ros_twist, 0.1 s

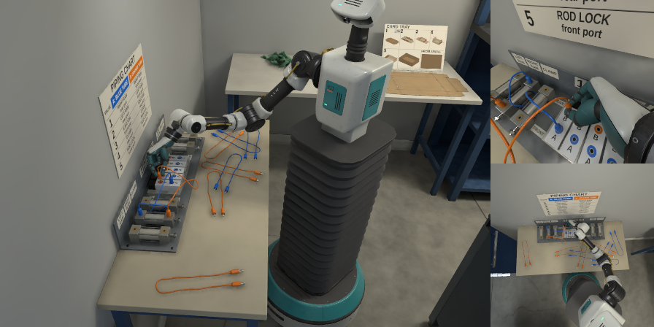R 592 -376 950, 30 51 -80, 84 -54 -3, 0, tips 17 37 124, 16 59 125, 6 45 62, -10 43 56, -22 42 51. Base. Camera 1092 661 1864, -53 -58 -61, -75 66 2

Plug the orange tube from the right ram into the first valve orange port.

twist: {linear: {x: 0.000, y: 0.000, z: 0.000}, angular: {x: -0.10, y: -0.19, z: 0.01}}
gripper: {position: 0.000}
thumb: {thumb_x: 0.000, thumb_y: 0.000, thumb_z: 0.000}
index: {index_x: 0.000, index_y: 0.000, index_z: 0.000}
middle: {middle_x: 0.000, middle_y: 0.000, middle_z: 0.000}
ring: {ring_x: 0.000, ring_y: 0.000, ring_z: 0.000}
little: {little_x: 0.000, little_y: 0.000, little_z: 0.000}
cmd_vel: {linear: {x: 0.000, y: 0.000}, angular: {z: 0.00}}
